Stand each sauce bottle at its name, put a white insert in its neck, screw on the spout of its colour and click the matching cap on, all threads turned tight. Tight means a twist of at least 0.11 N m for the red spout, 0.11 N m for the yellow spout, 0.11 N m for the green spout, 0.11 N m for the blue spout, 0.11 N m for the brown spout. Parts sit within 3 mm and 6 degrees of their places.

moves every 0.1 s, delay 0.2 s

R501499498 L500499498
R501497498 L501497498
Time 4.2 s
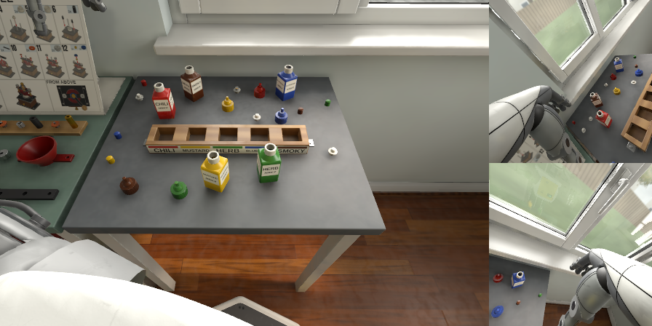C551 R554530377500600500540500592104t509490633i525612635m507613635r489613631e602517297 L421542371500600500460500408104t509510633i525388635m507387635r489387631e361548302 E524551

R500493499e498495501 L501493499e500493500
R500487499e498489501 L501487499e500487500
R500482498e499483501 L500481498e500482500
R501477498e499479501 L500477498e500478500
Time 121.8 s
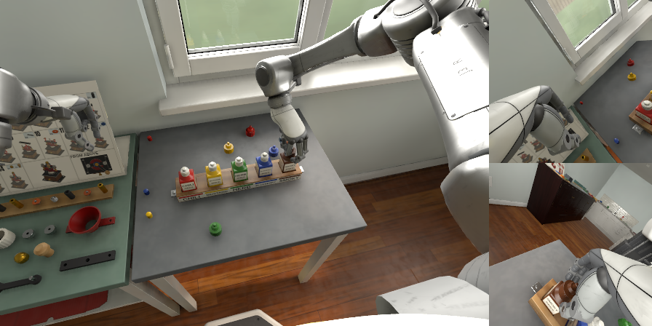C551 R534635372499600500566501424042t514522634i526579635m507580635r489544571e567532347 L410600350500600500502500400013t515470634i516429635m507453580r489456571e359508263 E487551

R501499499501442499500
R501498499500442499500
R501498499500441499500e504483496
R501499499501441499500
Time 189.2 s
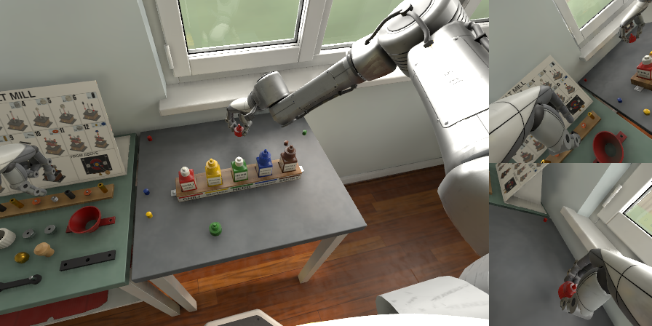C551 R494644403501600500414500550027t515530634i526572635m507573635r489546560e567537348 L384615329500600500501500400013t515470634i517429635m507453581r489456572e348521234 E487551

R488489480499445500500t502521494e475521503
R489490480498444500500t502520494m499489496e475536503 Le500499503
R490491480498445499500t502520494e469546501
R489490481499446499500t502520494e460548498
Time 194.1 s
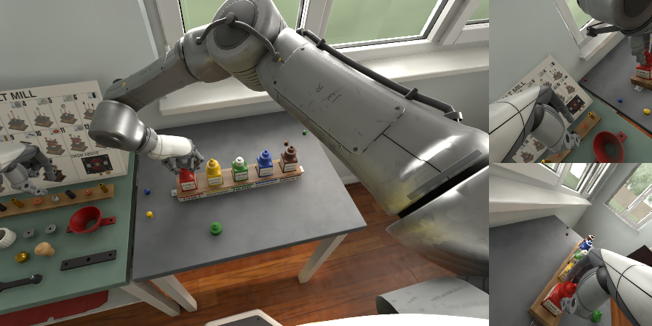C551 R457634354500600500599500511027t515529634i526571635m507572635r489546560e503544334 L384615329500600500502500400013t515470634i517429635m507453581r489456572e348521235 E487551

R502501500500560500500t500521494
R503501500500561501500t500521494
R503501500500561501500t500521494
R503501500500560501500t500521494
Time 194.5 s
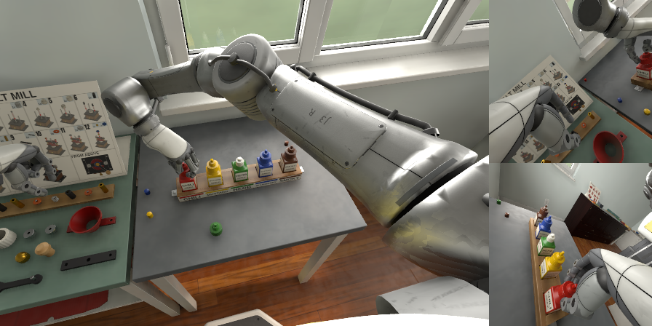C551 R457634354501600500574500433027t515529634i526572635m507572635r489546560e508556336 L384615329500600500501500400013t515470634i517429635m507453581r489456572e348521235 E487551

R503501500499561500500t500520494
R503501500499561501500t500520494e559503521
R503501500500561501500t500520494
R503501500500561501500t500520494
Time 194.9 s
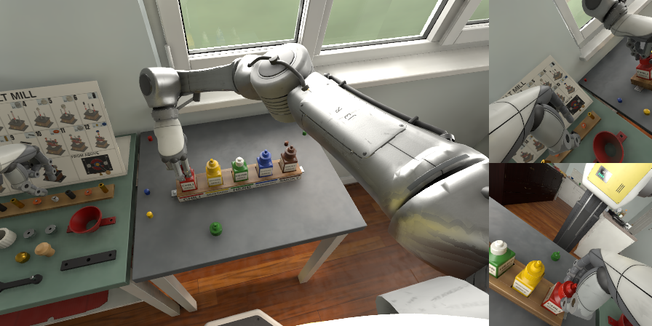C551 R457634354501600500499500400027t515530634i526572635m507572635r489546560e528558345 L384615329500600500501500400013t515470634i517429635m507453581r489456572e348521235 E487551

R503501500500561501500t500520494
R503501500500561501500t500520494
R503501499500561502500t500520494
R502501498500560502500t500520494
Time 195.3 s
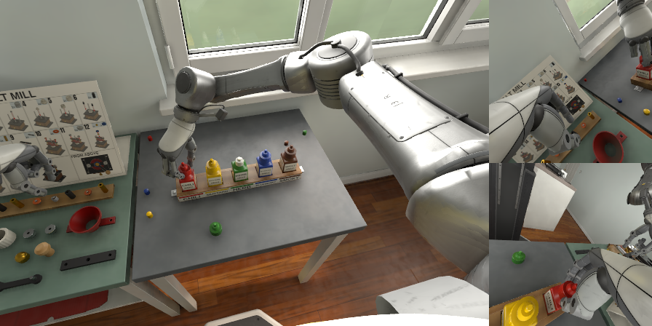C551 R457634354502600501424502435026t515530634i526572635m507572635r489546560e552553349 L384615329500600500501500400013t515470634i517429635m507453581r489456572e348521234 E487551

R501502497500557501500t500520494
R499501495499553501500t500520494
R500501496499548501500t500521494e413417470
R502500500501541500500t500521494e423445467
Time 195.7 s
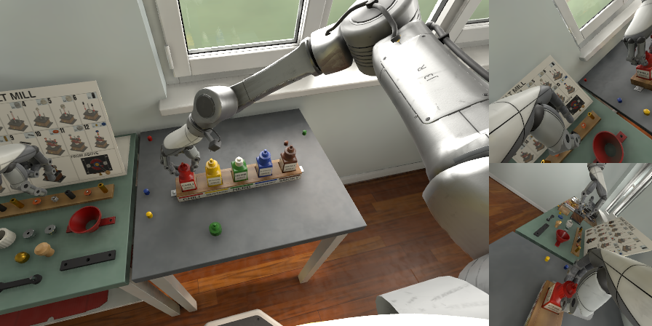C551 R456634354501600499401501511027t515529634i526571635m507572634r489546560e543525347 L384615329500600500501500400013t515470634i517429635m507453581r489456572e347521234 E487551

R504501503502537499500t500521494e447472475
R504501502502535500500t500521494e462486481
R503501501501541500500t500521494e461491480
R502500500501549499500t500521494e462497481
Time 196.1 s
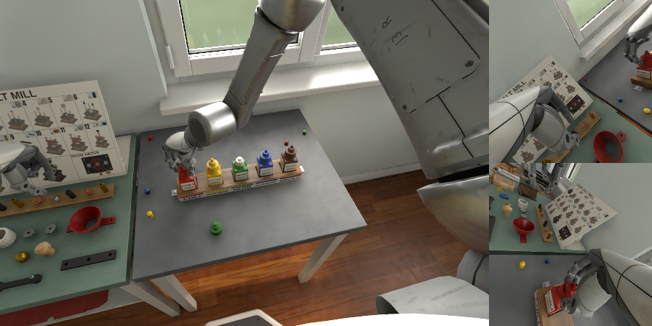C551 R457634354499600499422500563027t515529634i526571635m507572634r489546560e521509337 L384615329500600500502500400013t515470634i517429635m507453581r489456572e349521235 E487551

R500500500501555499500t500521494e471508489
R501501499501558499500t500521494e487525503
R502501499501560499500t500521494e499544515
R503502498500560498500t500521494e507563522
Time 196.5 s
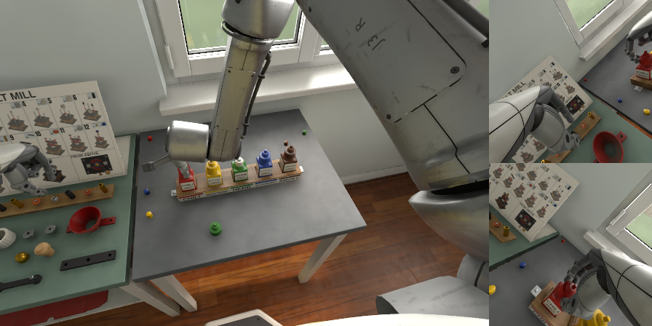C551 R456634355498600499480500598027t515529634i526571635m507572634r489546560e511511333 L384615329500600500502500400013t515470634i517429635m507453581r489456572e348521235 E487551

R504502498500546498500t500521494e507556517
R504501498500524498500t500521494e503533508
Rt500521494m499491497
Rt500521494
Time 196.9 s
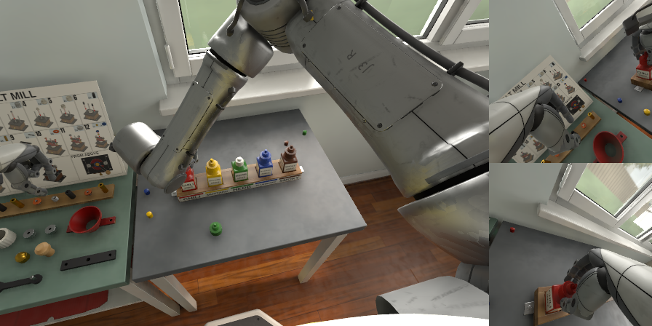C551 R457634354499600500548501588027t515529634i526571635m507572634r489546560e514529339 L384615329500600500501500400013t515470634i517429635m507453581r489456572e348521234 E487551

Rt500521494
Rt500518495i499492498m500492497
Rt500508498i499497499m500497499
Rt500499500i500501500m501500500
Rm500501500
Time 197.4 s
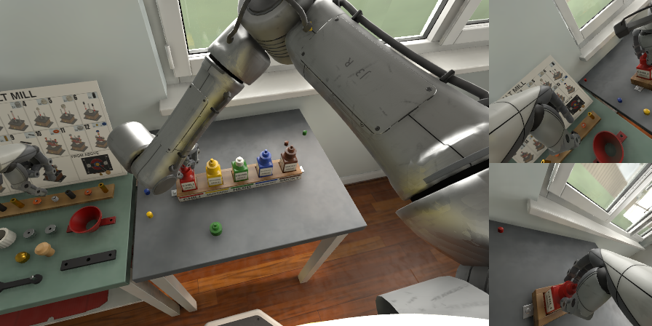C551 R457635354500600500550500586028t515528634i526572635m507573635r489546560e514530339 L384615329500600500501500400013t515470634i517429635m507453581r489456572e348521235 E487551

Rt500499500
Ri500501500m500501500
Rt500498500i500502500m500502500
Rt499495500i500506500m500506500r500499502
Rt499494500i499506500r500499506
R501499499t499496500r500497507
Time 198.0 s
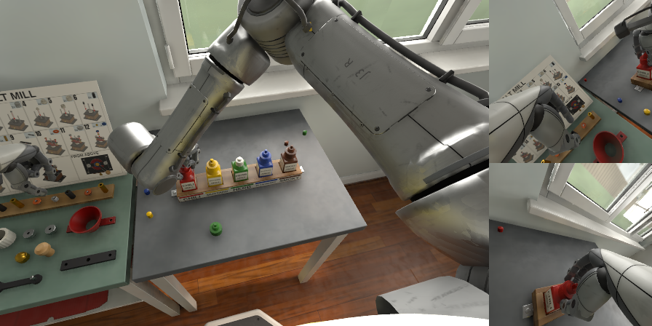C551 R457635354500600500550500586034t514525634i526576635m507576635r489546560e514530339 L384615329500600500501500400013t515470634i517429635m507453581r489456572e348521235 E487551

R501499499500498500500t500499500i500501500r500498507
R501499500500482500500r500499505
R502498501500460501500
R503498501500446501500r500500502e537487512
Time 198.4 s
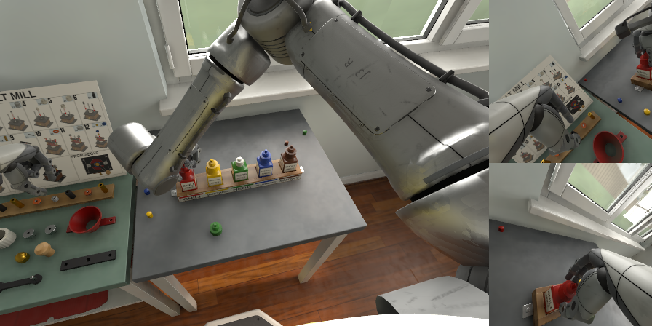C551 R457635354500600500542500591042t514522634i526580635m507580635r489543569e516529340 L384615329500600500501500400013t515470634i517429635m507453581r489456572e349521235 E487551

R503498500500442501500
R502498499500441501500e544493511
R501499499499441501500
R501499499499442501500e544501509
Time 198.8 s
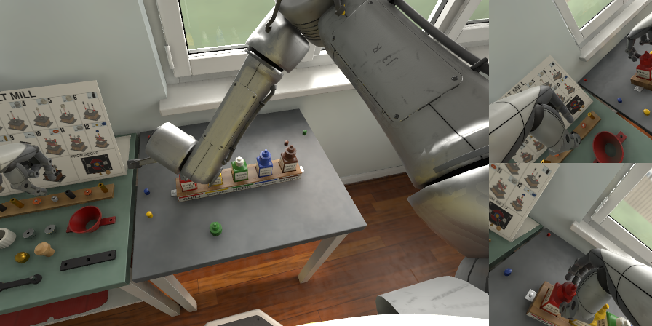C551 R457634354500600500466500594042t514522634i526579635m507580635r489543571e531525344 L384614329500600500501500400013t515470634i517429635m507453581r489456572e348521234 E487551

R502499499500442501500
R502499499500441501500
R503499500499441501500
R502499500499441501500
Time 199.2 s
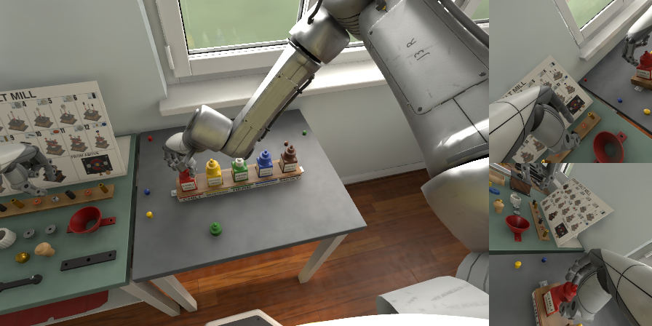C551 R457635354501600501408500540042t514522634i526579635m507580635r489543571e546526347 L384615329500600500501500400013t515470634i517429635m507453581r489456572e348521234 E487551

R502499500499441501500
R502499500499442500500
R502498500499442500500
R501498499499442500500
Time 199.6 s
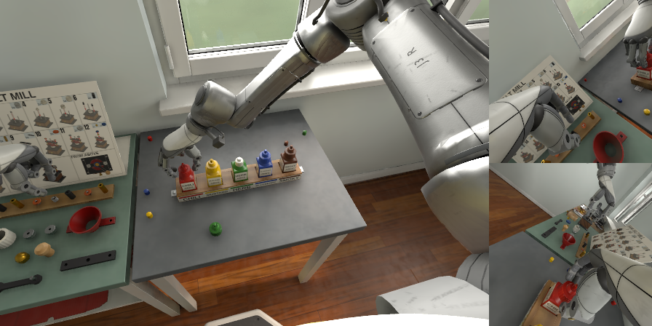C551 R457635354500600501409500459042t514522634i526579635m507580635r489543571e544531348 L384615329500600500502500400013t515470634i517429635m507453581r489456572e348521234 E487551

R501499499499441500500
R501499499500441500500e449535489
R501498499500441499500e450538485 Le500500502
R501499499500442499500e451539481
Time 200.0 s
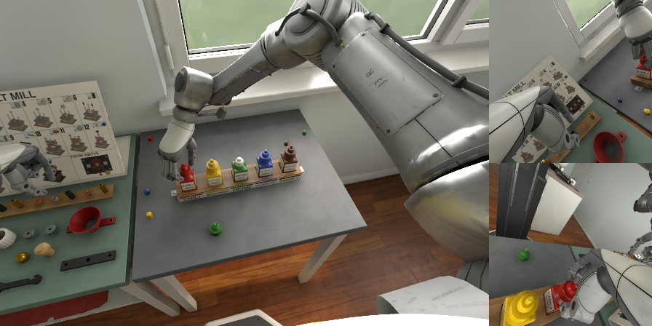C551 R457635354499600500468500405042t514522634i526579635m507580635r489543571e527541345 L384615328500600500502500400013t515470634i517429635m507453581r489456572e348521234 E487551

R501499499500442499500
R501499498501442499500
R501498498501441499500
R501498498501441499500
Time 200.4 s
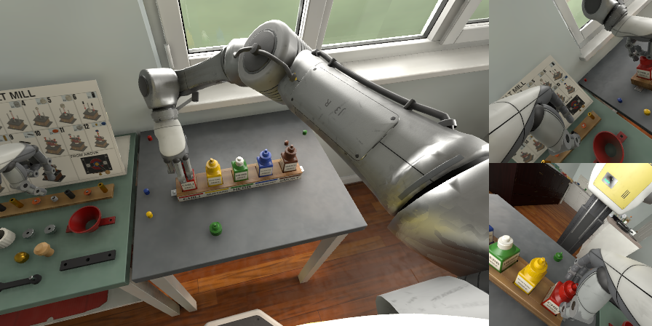C551 R457634354499600500546500411042t514522634i526579635m507580635r489543571e510549338 L384614328500600500501500400013t515470634i517429635m507453581r489456572e348520234 E487551

R502498499501441499500e474485485
R502498499501442499500
R502498499501442499500e491478494
R502498500501441499500
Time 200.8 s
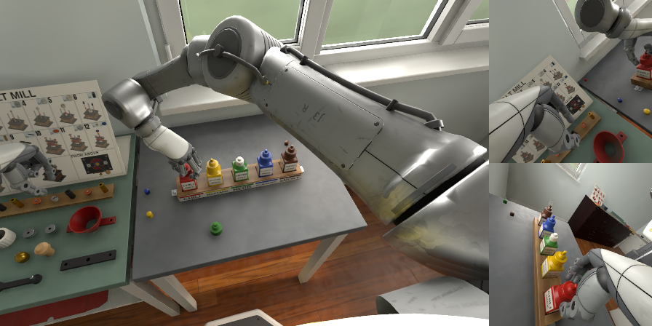C551 R458635354499600499596501473042t514522634i526579635m507580635r489543571e500542332 L385615329500600500501500400013t515470634i517429635m507453581r489456572e349521235 E487551

R501498500501441500500
R500498499501442500500
R501498498500442500500e514475505
R501498499500442500500
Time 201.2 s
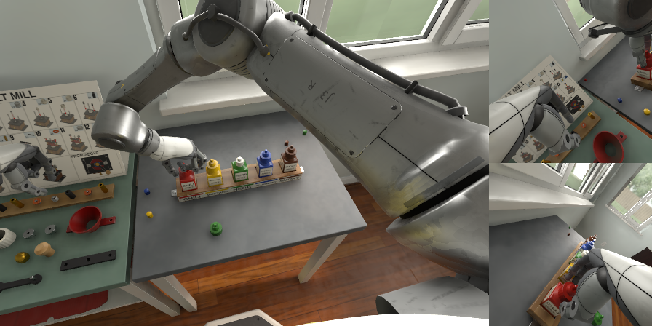C551 R458635354500600500585500553042t514522634i526579635m507580635r489543571e501529331 L385615329500600500501500400013t515470634i517429635m507453581r489456572e349521235 E487551

R502499500500444500500e528484513
R501498499500461500500t501504500i500496500m500497500e522493511
R501499498500483501500m500496500
Rt501504500i500496500
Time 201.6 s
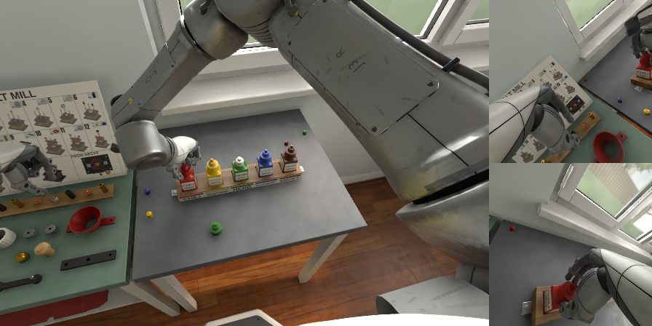C551 R457634354501600499527500596040t514523634i526579635m507579635r489543571e510522336 L384615329500600500501500400013t515470634i517429635m507453581r489456572e348521235 E487551

Rt500503500i500496500m500496500
Rt500503500i500496500m500496500
Rt500503500i500496500
Rt500499500i500501500m500496500
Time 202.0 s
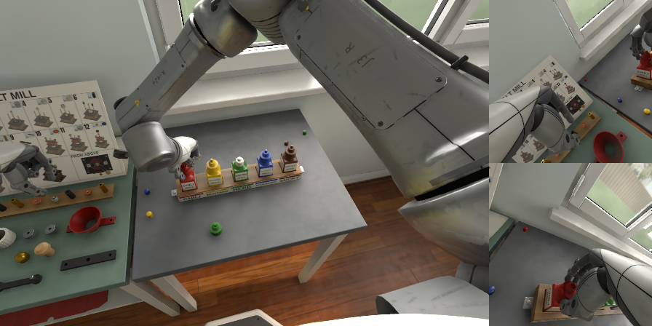C551 R457635354500600499524501597031t515527634i526574635m507574635r489543571e511521336 L384615329500600500502500400013t515470634i517429635m507453581r489456572e349521235 E487551

Rt500505499i499498500m500499500
Rt501514497i499494499m500496499r500501497
Rt501518496i499492498m500495498r500500497
Rt501514497i499493498r500500497
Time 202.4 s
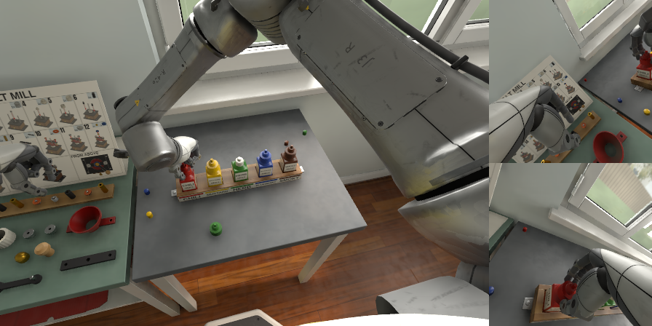C551 R457634354500600499524501597029t515528634i526573635m507573635r489544570e511521336 L384615329500600500501500400013t515470634i517429635m507453581r489456572e348521235 E487551

Rt501514497i499491498m500493498r500500497
Rt501514497r500500497
Rt501514496i499492498r500500497
R501499500500502500500t501515496r500501497
R501500499500519500500t501515496r500501497
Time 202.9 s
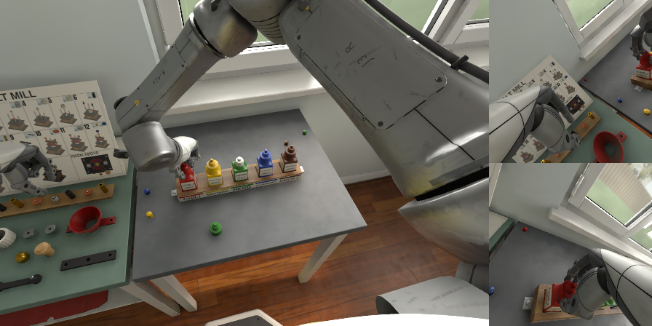C551 R457634354500600499524501597028t515528634i526572635m507572635r489544566e511521336 L384615329500600500501500400013t515470634i517429635m507453581r489456572e348521235 E487551

R501501498500542500500t501515496r500501497
R501502497500556500500t501516496
R500501498500560500500t501518495i498491498m499493497r500501498
R500501499500560499500t502520494i498490497m499491496
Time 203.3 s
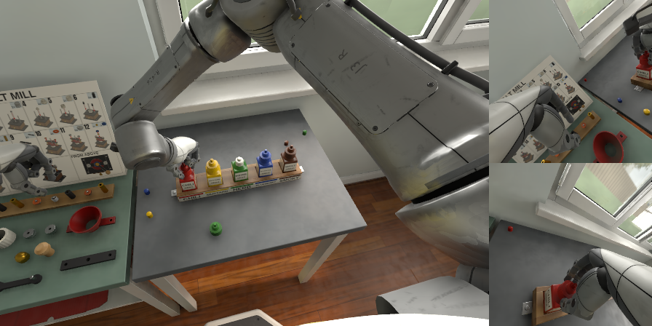C551 R457635354499600500559501581028t515528634i526572635m507572635r489545562e506529335 L384615329500600500502500400013t515470634i517429635m507453581r489456572e348521235 E487551

R500501499500561499500t502521494i498489497r500502499
R501501499500561500500t502521494m500491497
R501501500500561501500t501521494
R501501500500560501500t501521494
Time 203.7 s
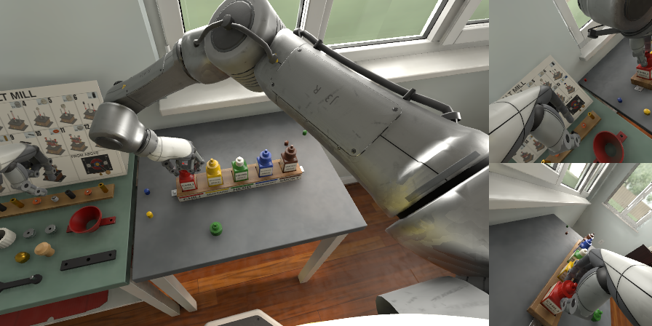C551 R457635354500600500600500509027t515529634i526572635m506571634r489546560e503544334 L385615329500600500501500400013t515470634i517429635m507453581r489456572e349521235 E487551

R501501501500560500500t501520494
R501501501500560500500t501520494
R502501501500561501500t501520494
R503501501500561501500t501520494
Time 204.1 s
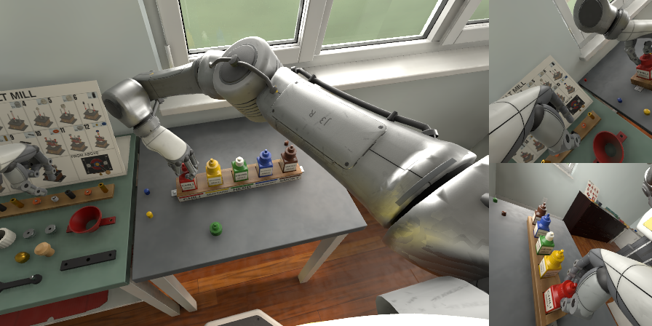C551 R457635354501600500573500432027t515529634i526572635m506571635r489547560e507557336 L384615329500600500501500400013t515470634i517429635m507453581r489456572e348521235 E487551

R503501502500561501500t501520494
R503501501499561501500t501520494e560503521
R503501501500561501500t501520494
R504501501500561501500t501520494
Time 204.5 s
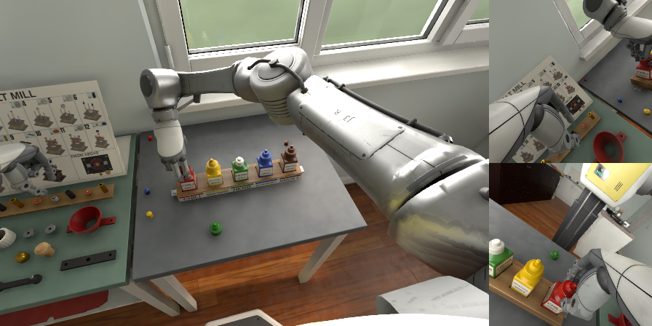C551 R457635355501600501496501400027t515529634i526572635m506571635r489547560e528559344 L384615329500600500501500400013t515470634i517429635m507453581r489456572e348521235 E487551

R504501500500561501500t501520494
R504501500500561502500t500520494
R503501500500561502500t500520494
R503501499500557501500t500520494
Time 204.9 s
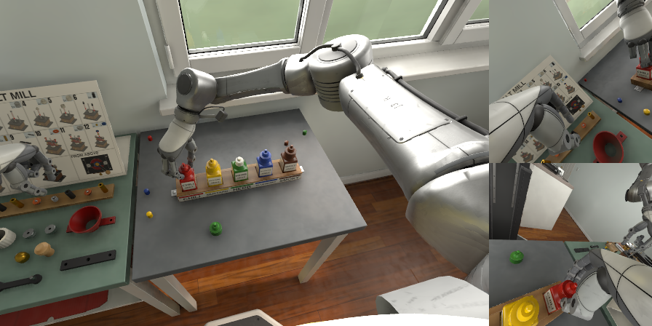C551 R457635355502600500422501437027t515529634i526572635m506572635r489547560e552555349 L384615329500600500501500400013t515470634i517429635m507453581r489456572e348521234 E487551

R502501497500551501500t500520495
R501501496500545501500t500520495
R502500497501536501500t500520494
R503500499501529500500t500521494m500492497e433443475
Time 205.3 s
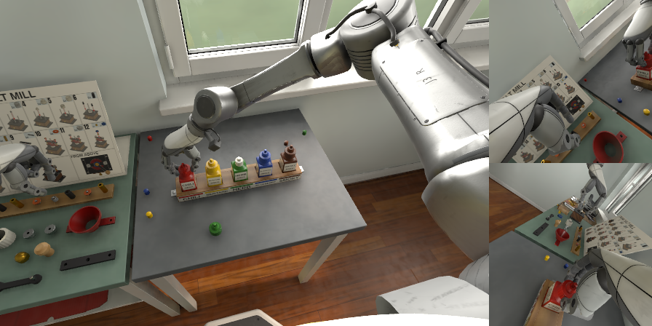C551 R457635355500600499400500509027t515529634i526572635m506571635r489547560e546529348 L384615329500600500501500400013t515470634i517429635m507453581r489456572e348521234 E487551

R503500499501526500500t500521494
R503500500501526500500t500521494e460478481
R502500499501529500500t500520494e472490487
R503500499501537499500t500520494e473494487
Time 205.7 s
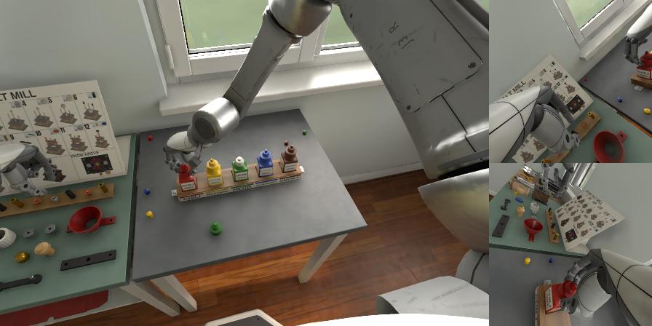C551 R457635354499600499413500549027t515529634i526572635m506571635r489547560e525511339 L384615329500600500502500400013t515470634i517429635m507453581r489456572e348521235 E487551

R503500499501544499500t500520494e468496485
R502500499501550499500t500520494e472504489
R502500498502555499500t500520494e482518498
R503501497501558498500t500520494e494535509
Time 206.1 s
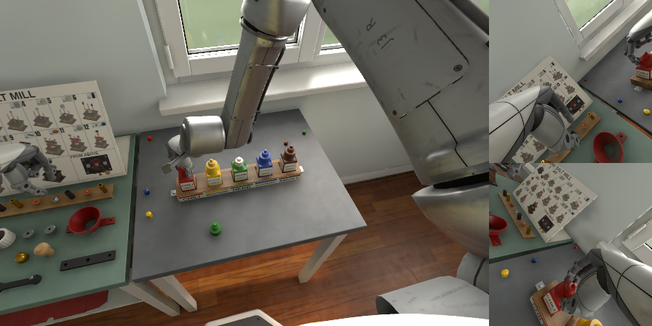C551 R457635354499600498450501587027t515529634i526572635m506571635r489547560e515509334 L384615329500600500501500400013t515470634i517429635m507453581r489456572e348521235 E487551

R504501497500559498500t500520494e501552516
R504501497500550498500t500521494e497546511
R503501497500535498500t499521494e498537507
R501500498501520499500t499521494
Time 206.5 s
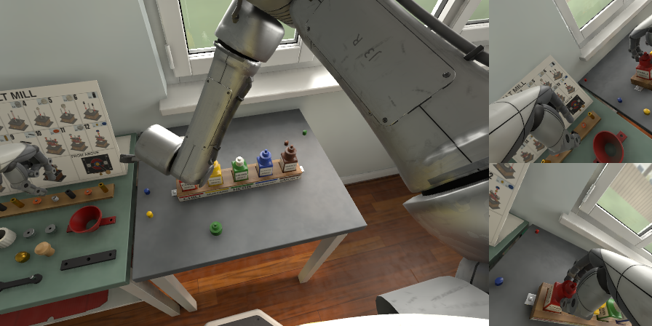C551 R457635354499600499528501596027t515529634i526572635m506571634r489547560e515525339 L384615329500600500501500400013t515470634i517429635m507453581r489456572e348521235 E487551

Rt499520494e499515502
R503500498t499520494
Rt499520494
Rt499520494
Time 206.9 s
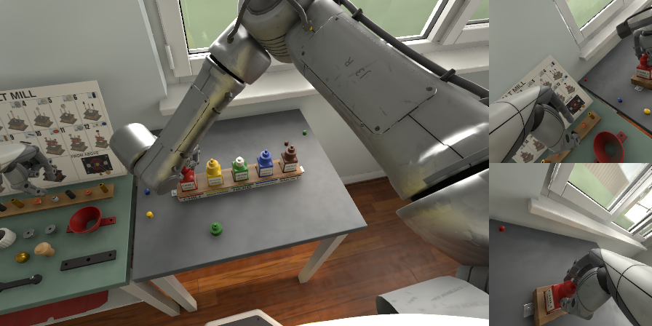C551 R457635354499600500550500587026t515529634i527571635m507571634r489547560e515530340 L385615329500600500501500400013t515470634i517429635m507453581r489456572e349521235 E487551

Rt499517495i498492498m500493498
Rt500507498i499496499m500497499
Rt500499500i500501500m499500500
Rm500501500
hold
Rt500499500i499500500m500501500
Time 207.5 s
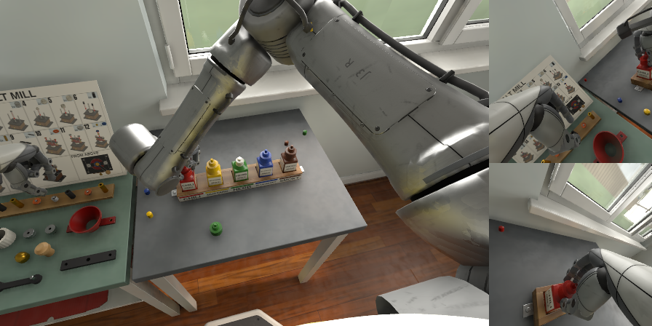C551 R458635354499600500550500587029t515527634i527573635m506572635r489547560e515530340 L384615329500600500501500400013t515470634i517429635m507453581r489456572e348521235 E487551

Rt500498500i500502500m500502500
Rt499494500i499506500m500506500r500499502
Ri499507500r500497506
Rt499497500i499505500r500497507
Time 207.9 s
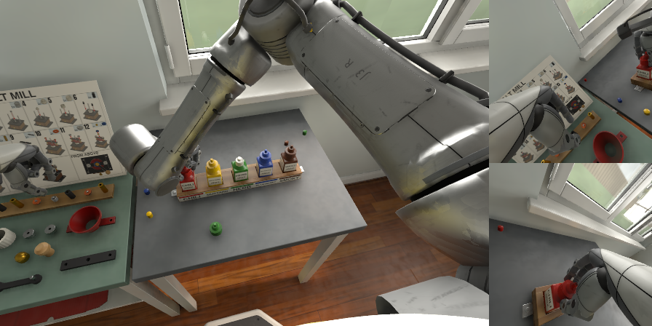C551 R458636354500600500550500587033t515526634i527575635m507574635r489547560e515530340 L384615329500600500501500400013t515470634i517429635m507453581r489456572e348521235 E487551

R501498499i499500500r500498507
R501487500t500499500i499500500m500502501r500499505
R501473499
R505466495500494500500i500501500r500500502
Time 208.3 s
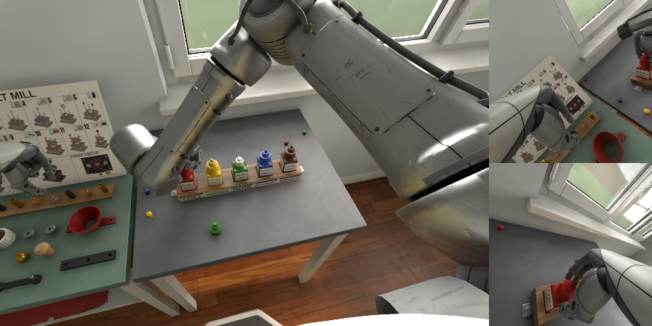C551 R458635353500600500550500587042t514522634i526580635m507579635r489544568e515529340 L384615329500600500501500400013t515470634i517429635m507453581r489456572e348521235 E487551

R509468488500485500500
R515483481500474500500e522477503
R520501474500466500500e525488506
R522512469500461500500e528498509
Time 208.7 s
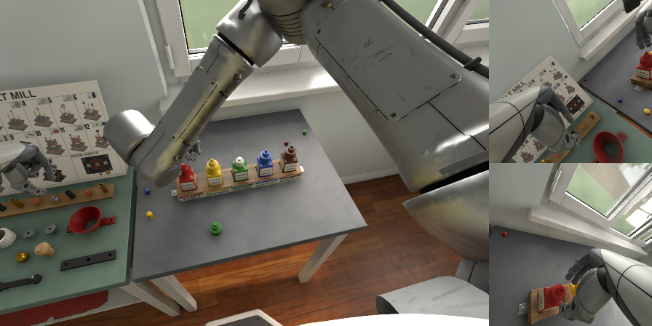C551 R460623351499600500538500593044t514521634i525581635m507580636r489543571e522519340 L384615329500600500501500400013t515470634i517429635m507453581r489456572e349521235 E487551

R523515467499459500500e532507511
R523515468499459500500e544522516
R523515468499459500500e548526516
R523515468500459500500e544522512
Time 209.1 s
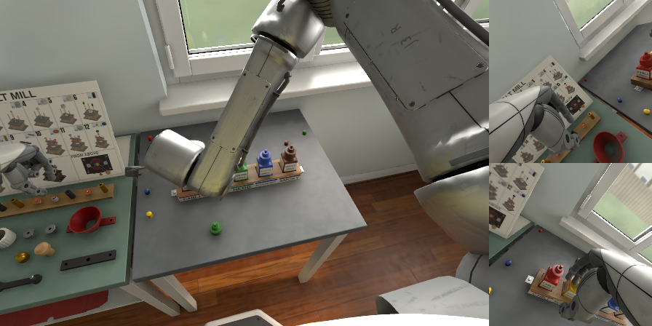C551 R468627339500600500484500599044t514521634i525581635m507580636r489543571e535521345 L384615329500600500501500400013t515470634i517429635m507453581r489456572e348521235 E487551

R523515468500459501500e539516507
R521519470499462501500e535518505
R520525474499466500500
R514530483499477500500e527536504
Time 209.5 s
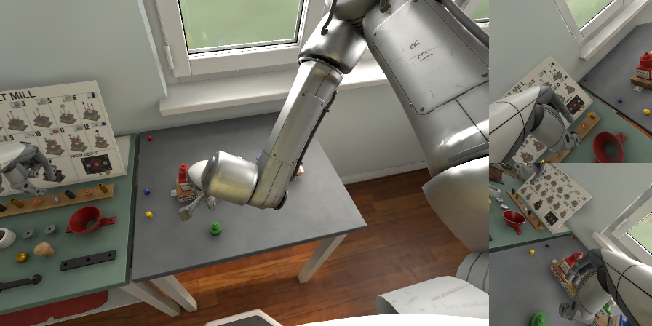C551 R476633326500600501433499574044t514521634i525581635m507580636r489543571e550528348 L384615329500600500501500400013t515470634i517429635m507453581r489456572e348521235 E487551

R507531493499489500500e518541502
R502523499
hold
hold
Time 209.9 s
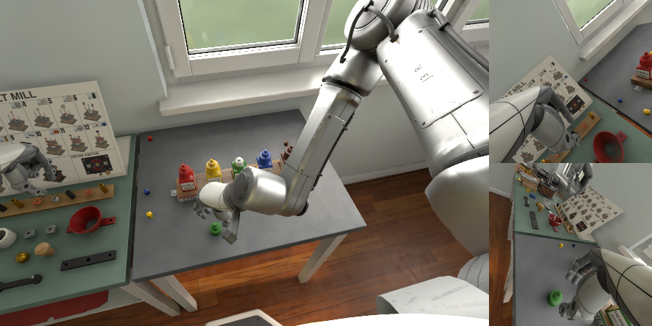C551 R480645320500600500415500553044t514521634i525581635m507580636r489543571e557542349 L384615329500600500501500400013t515470634i517429635m507453581r489456572e348521235 E487551

hold
R499507500e504515501
R496515501e507528499
R497520501e505529499 Le500502502
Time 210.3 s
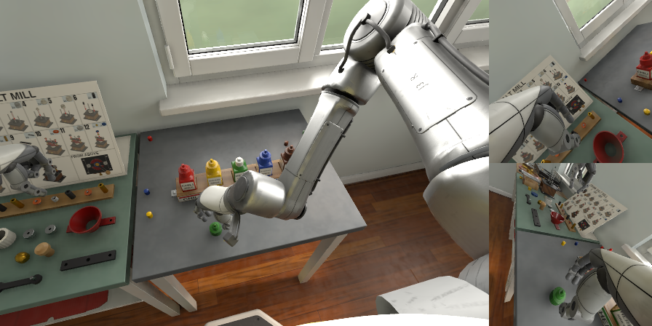C551 R480646320500600500415500553044t514521634i525581635m507580636r489543571e558544349 L384615329500600500502500400013t515470634i517429635m507453581r489456572e348521235 E487551

R499520501e501522499
R501518499e500518499
R501513499t500502500i500498500m500497500e501513499
R501509499t500503500m500498499e501510499
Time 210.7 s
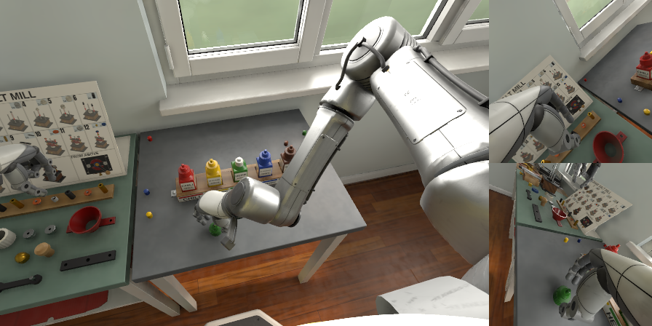C551 R479654320500600500415501553044t514521634i525581635m507580636r489543571e559553349 L384615329500600500502500400013t515470634i517429635m507453581r489456572e348521234 E487551

R501506499t501510498i500495499m500495498r500500498e500507499
Rt500501500i500498500m500499500r500500501e500502500
R501501500t500505500i500497500m500497500r500500499
Rt499497501i500501500m500501501r500500501
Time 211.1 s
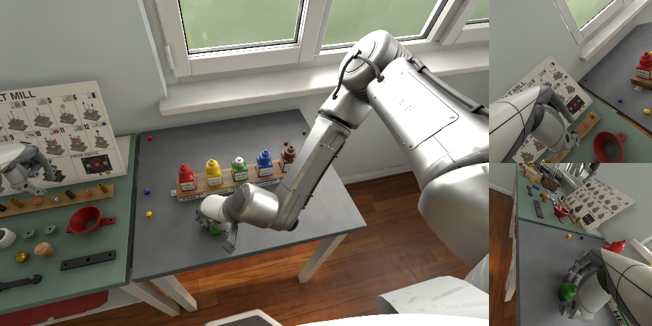C551 R479658320500600500415500553034t515527633i525577635m507577634r489543570e559557349 L384615329500600500501500400013t515470634i517429635m507453581r489456572e348521234 E487551

Ri500499500m500499500
Rt500501500i500496500m500496500
Rt501504500i500496500
Ri500496500m500495500
Rt500499500m500501500
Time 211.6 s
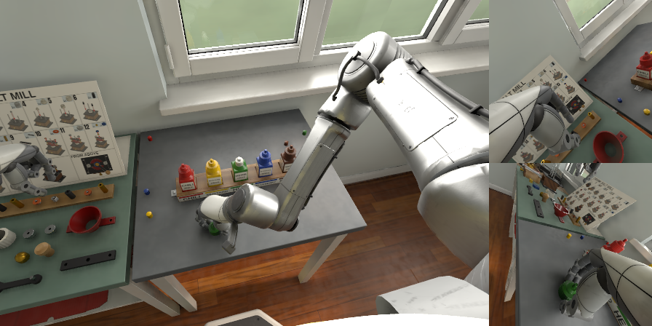C551 R479658321500600500415500553032t515526634i525574635m507574635r489543571e560557349 L384615329500600500501500400013t515470634i517429635m507453581r489456572e348521234 E487551

Rt500507499i500497500m500497499r500500499
Rt501516496i499494498m500493497r500500497
Rt502519495i499492498m500492497
Rt501517495m500492497r500500497
